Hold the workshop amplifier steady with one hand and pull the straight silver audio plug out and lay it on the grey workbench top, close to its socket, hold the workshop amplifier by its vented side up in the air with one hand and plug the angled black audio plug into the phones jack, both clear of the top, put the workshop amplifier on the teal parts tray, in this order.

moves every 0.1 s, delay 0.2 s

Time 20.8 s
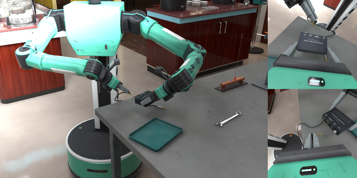C525 R493646556564563545557501418006e374610574 L515649537443566550565499576100e579616597

R499499504502486496500 L487496502500504501500
R499499503501491498500 L491496502500503501500
R499499502501496499500 L495497502
R499499501
hold
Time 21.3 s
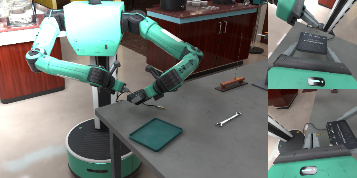C525 R493646557555556562575500433006e384612574 L508648537447565554571500571100e575617593

R499498501499500500500
hold
R499499501
R501500498
R504500496499499499500
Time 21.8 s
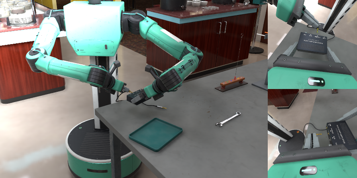C525 R493646557555557561575500433006e384612574 L508648537446565554570500571100e575617593

R506499494
R507499493499499498500
R506499494
R504499496
R503499498499500500500
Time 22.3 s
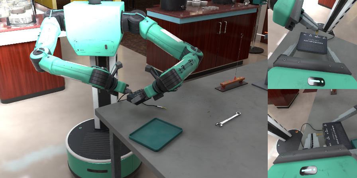C525 R496646553555556562576497435006e389612574 L508648537446565554570500571100e575617593

R502499498
hold
L499498501501500500500
hold
hold
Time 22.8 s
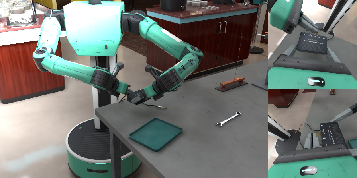C525 R498646552555557561576497435006e392611574 L508648537447565554571499571100e575617593

hold
hold
R501499500496500504500
R502499499491501508500
R504498499487501511500
R504497497486501511500
